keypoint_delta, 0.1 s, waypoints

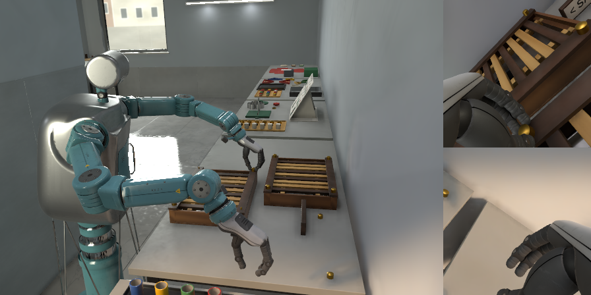R 50 553 747, 0 100 1, 90 0 -44, 28, tips 15 25 124, 24 68 125, 6 68 125. L 113 607 1491, 0 100 1, -98 0 20, 11, tips 15 -34 124, 24 -60 126, 6 -59 125. Base. Camera 686, -1 33 95, 100 4 0

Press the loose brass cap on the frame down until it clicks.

R499500500497499503505499499t500499500i500501500m500500500 L500499500496500500505500498t500502500i500498500m500499500 B500500500
